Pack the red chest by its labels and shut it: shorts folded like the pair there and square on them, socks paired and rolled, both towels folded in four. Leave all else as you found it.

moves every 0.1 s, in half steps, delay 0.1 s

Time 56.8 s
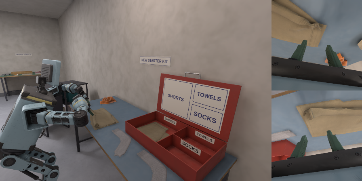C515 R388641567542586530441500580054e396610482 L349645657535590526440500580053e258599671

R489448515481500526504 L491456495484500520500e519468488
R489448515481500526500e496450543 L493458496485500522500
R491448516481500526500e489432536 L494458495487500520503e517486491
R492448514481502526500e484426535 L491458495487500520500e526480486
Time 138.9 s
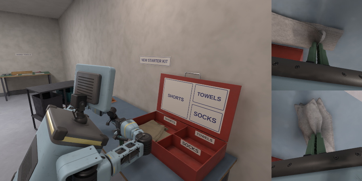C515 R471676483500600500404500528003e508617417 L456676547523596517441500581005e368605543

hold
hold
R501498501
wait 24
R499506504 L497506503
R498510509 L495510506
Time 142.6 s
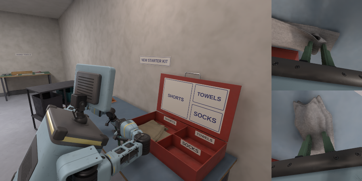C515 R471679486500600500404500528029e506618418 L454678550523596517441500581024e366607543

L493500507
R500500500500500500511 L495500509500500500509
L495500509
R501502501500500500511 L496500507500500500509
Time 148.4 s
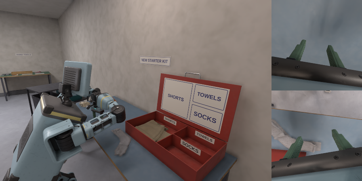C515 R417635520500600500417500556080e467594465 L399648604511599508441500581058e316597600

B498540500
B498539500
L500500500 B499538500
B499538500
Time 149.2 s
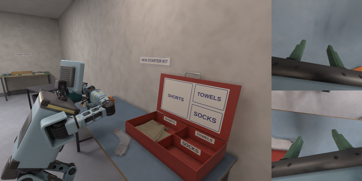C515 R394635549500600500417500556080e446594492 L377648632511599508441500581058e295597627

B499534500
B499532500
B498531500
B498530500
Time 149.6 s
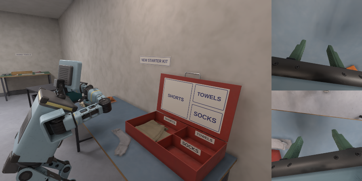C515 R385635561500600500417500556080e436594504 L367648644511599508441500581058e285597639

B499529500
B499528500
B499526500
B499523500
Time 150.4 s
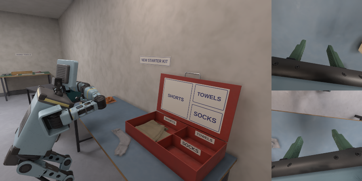C515 R372635577500600500417500556080e422594522 L354648660511599508441500581058e271597657

B500514500
B500512499
B499509499
B499507500
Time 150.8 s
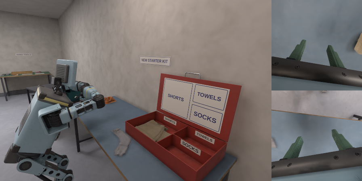C515 R368635583500600500417500556080e418594527 L350648666511599508441500581058e267597662

B500505501
hold
hold
hold
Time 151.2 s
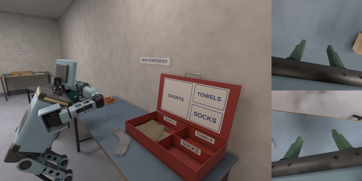C515 R367635584500600500417500556080e417594529 L349648668511599508441500581058e266597664

hold
hold
hold
hold
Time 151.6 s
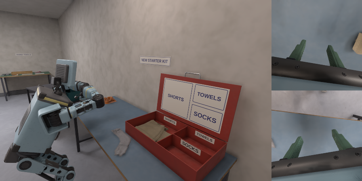C515 R367635584500600500417500556080e417594528 L349648667511599508441500581058e266597664

R536508484501504499500 L491492489500514497508
R570516469503510497497 L482482481501530496514
R582520461506512497500 L481478477503536494500
R583520463504510496500 L481480477500536494506
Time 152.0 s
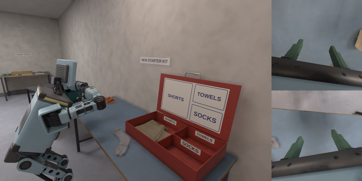C515 R377638580501600502420500560077e422596522 L347645665514599507454500589072e263597663

R582518464504510496500 L479482478500534494500
R582518464504512496500 L478482480500534494507
R581520463504512496500 L481480477500534494500
R582520464503512497497e520508428 L481480477500536494506
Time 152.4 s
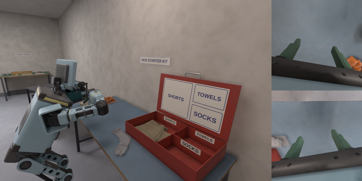C515 R395642572505600505425500567077e430600506 L342641660520598502479502598086e256599662

R582518464503510497500e516510430 L481480477500536494500
R582518464504510496500e513516430 L479480478501534493506
R582520464504512496500e509516435 L479480478501534493500
R582518464504512496497 L479480478501534496506
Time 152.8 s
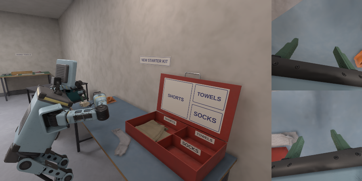C515 R413646564508599507431500573074e434603490 L338636655525597497506502600097e250601660

R582518464504512496500 L481482480501534496500
R582520464504512496500 L481482480500534494507
R581520466504510496500 L479482478500534494500
R577518467504510496500 L481482480500532494500
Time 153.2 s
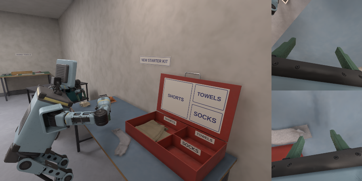C515 R429650557511599509437500578071e434607477 L334633650527596491529501596110e245602659

R547510478 L490488488500520497500
hold
R501500501
hold
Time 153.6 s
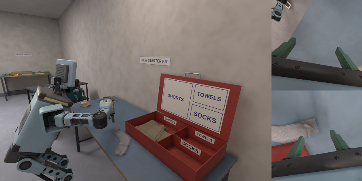C515 R440653552514599510441500581071e434609470 L332630648528595487544500590110e243603658

R500502500
R508520500
R520540499497502500497e500510500
R524548498
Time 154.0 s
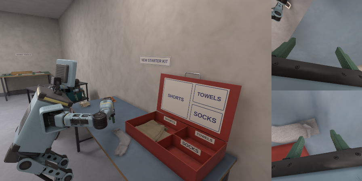C515 R441656552514599510441500581071e434610470 L332630648528595487543500590110e243603658

R523548499497500500500
R523548499497500500500
R525546499497500500500 L499500499
R523546499497500500500
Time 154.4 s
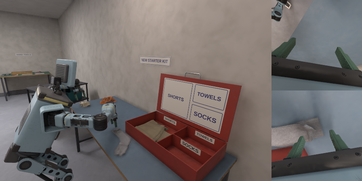C515 R447666551513599507441502581068e434613471 L332630648528595487543500590110e243602658

R521546498497500500500 L500500500
R514536499
R506524500
R500518500
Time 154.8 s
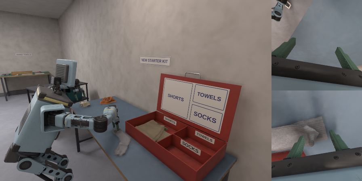C515 R451675551513599505441503581068e434618472 L332630648528595487543500590110e243602658

R499518501
R500520500e500504500
R500518500e501498501
R500510500
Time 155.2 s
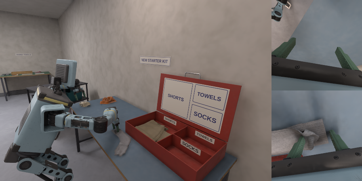C515 R451679551513599506441503581068e434619473 L332630648528595487543500590110e243602658

hold
hold
hold
R501508496500500500494
R503508494500500500487
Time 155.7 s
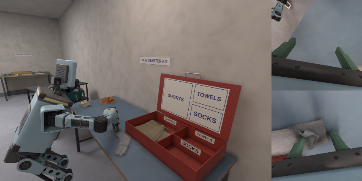C515 R450679551514599505441504581068e434618473 L331630647528595487543500590110e243603658

R503506494
R503508494500500500494
R505508494
R504506493499502501494
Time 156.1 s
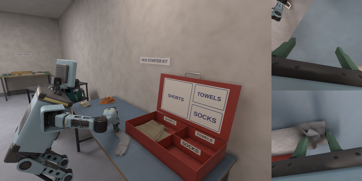C515 R451679550515599504441505581049e434618472 L331630647528595487543500590110e243603658

R505508491
R504508493500500500494
R504506493
R504508493497500500493
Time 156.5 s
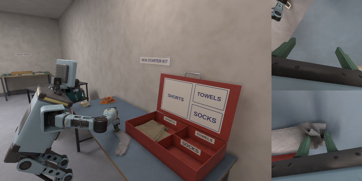C515 R452679549515599504442506581037e434618471 L331630647528595487543500590110e243603658

R504508493
R503508494500500500494
R505508491500500500500
R504508493497500500494
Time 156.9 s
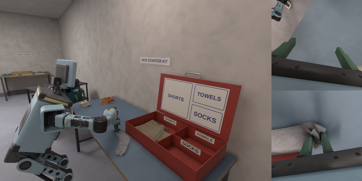C515 R453679548516599503442507581024e434618471 L331630648528595487543500590110e243603658

R505508491
R504508493500500500491
R507508490500500500491
R505508488499500501495
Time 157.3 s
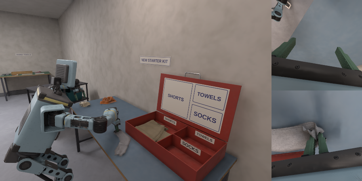C515 R454679546517599502442508581010e434618470 L331630648528595487543500590110e243603658

R504508493499502501495
R501508496
hold
R500506497499500499500
R500494500491500495500
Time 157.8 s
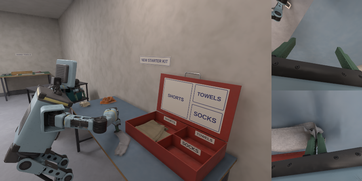C515 R455679545516599501442508581006e434618470 L331630648528595487543500590110e243603658

R497480503484502491500
R496468504482504487500
R495466506482504487500
R496480504488502492500
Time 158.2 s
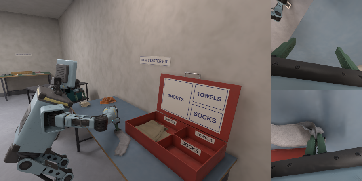C515 R454676546521597494444518581005e434616474 L332630647528595487543500590110e243603658

hold
R501500499
hold
hold
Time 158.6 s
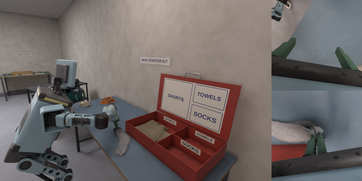C515 R454673546526596487446526580005e435614477 L332630647528595487543500590110e243603658

hold
hold
R485502516499500499500
R470504532496500499500
R465504538496500499500
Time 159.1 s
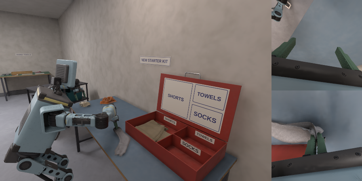C515 R452673549526595487446526580005e435615479 L332630647528595487543500590110e243603658

R466502540496502499500e498496547
R468502538496502499500
R466502540496500499500
R465504538496500499500
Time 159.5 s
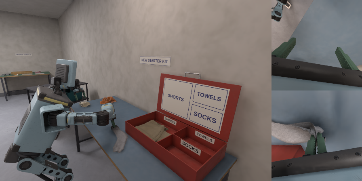C515 R445673556527595484447529580005e434614489 L332630647528595487543500590110e243603658

R466502537496500499500
R466502537496500499500
R468502538496500499500
R468504538496500499500
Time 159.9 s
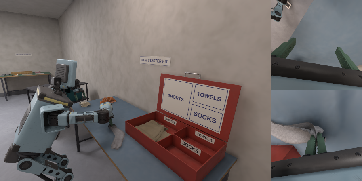C515 R436674566528594480447532578005e432616500 L332630647528595487543500590110e243603658

R468504538e486498544
R470502541500500500500e485496546
R473498544503500503500
R475500545504500504500
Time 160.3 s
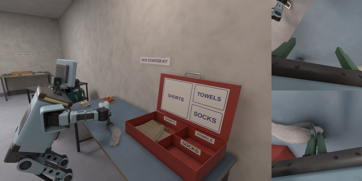C515 R429675575527594479447533578005e429616510 L332630647528595487543500590110e243603658

R478500545506500503500
R476500546506500503500
R475500545506498503500
R475500545504498501500
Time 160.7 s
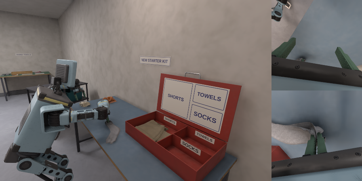C515 R424675585525595483446528579005e425617518 L332630647528595487543500590110e243603658

R476500546504500501500
R478500545506500503500e480496533
R481500545507498504500
R482498546507498504500
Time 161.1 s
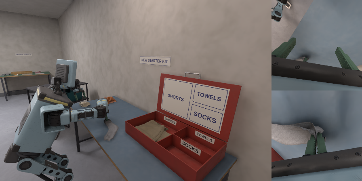C515 R419675595523596486445524580005e421617526 L332630648528595487543500590110e243603658

R479500546507500504500
R481500547509500502500
R481500547509498502500
R482500546507498501500
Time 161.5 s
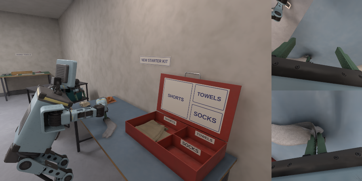C515 R415675604521597491444519581005e415618533 L332630648528595487543500590110e243603658

R482500546506498503500
R479498546507500504500
R479498546509500502500
R481500547509498502500e469494528
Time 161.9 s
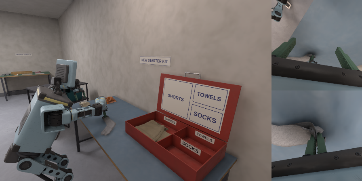C515 R411675614518598496443514581005e409619540 L332630648528595487543500590110e243603658

R482500543507498504500
R490500526
R496500507503500500500
hold
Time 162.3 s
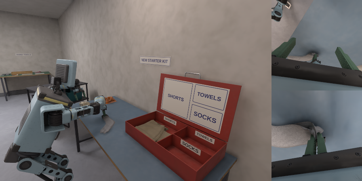C515 R407675622516599500442509581005e403618545 L331630648528595487543500590110e243602658

hold
hold
R501498499510498509500
R503494497519496518500
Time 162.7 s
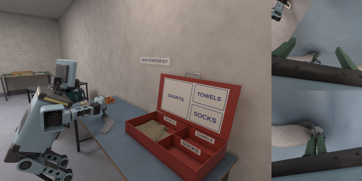C515 R407674622516599502442507581005e403618545 L331630648528595487543500590110e243603658

R505492494523496519500
R504492493523496519490
R503492494525496520500
R503492494525496520500
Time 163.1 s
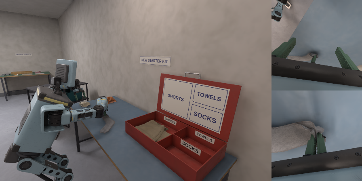C515 R408672621502598520440485579005e413621535 L332630647528595487543500590110e243603658

R503492494523496519500
R503492494525496520500e529522451
R505496491526496522500
R508500488526494522500
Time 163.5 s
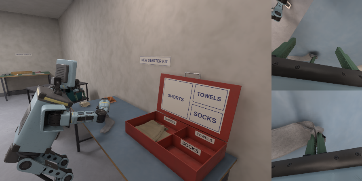C515 R409671620487591538442462572005e420627524 L332630648528595486543500590110e243603658

R509502487528494523500
R509500487528496523500
R509502487526496522500
R509502487526496522500
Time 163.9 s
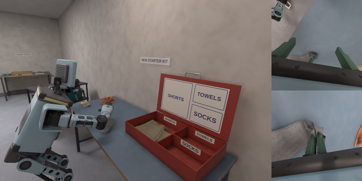C515 R411671617471578555448439560005e424636512 L332630647528595487543500590110e243603658

R511506485525498520500
R511512485523498519500
R511514485523496516500
R509514487522496515510
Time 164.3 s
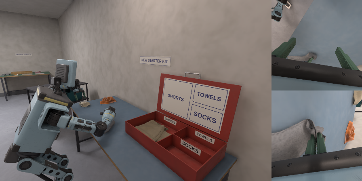C515 R414673613459562567457422546005e424646503 L332630647528595487543500590110e243603658

R505506494513498509506
R500498500504500504508
R496492504
R496494502499500499500
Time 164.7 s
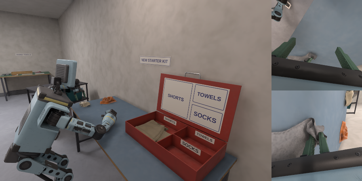C515 R415674612455554571461416538013e422651499 L332630647528595487543500590110e243603658

R505494491493500496500
R513498480487502491500e517472491
R517498475485502489500e519468488
R517498475485502489500
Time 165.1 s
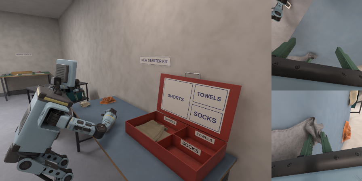C515 R416672610458560568457421544022e424648498 L332630648528595487543500590110e243603658

R519500477485502489500
R516498477484502488505
R509492484481502488500
R502484491478502485504
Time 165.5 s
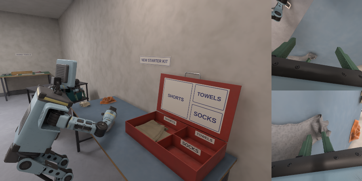C515 R420672605465571561452431554027e427642496 L332630647528595487543500590110e243603658

R496482496478502482500
R496482496477504481505
R497482494475504483500
R496482496477502484504
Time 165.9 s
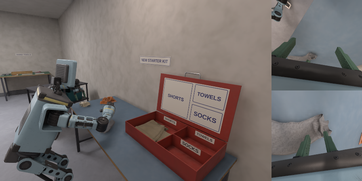C515 R419668604477584548446448565036e429634501 L332630648528595487543500590110e243603658

R497482494477502484500
R496482499477504484507
R485486511475504483500
R473490527475502483507
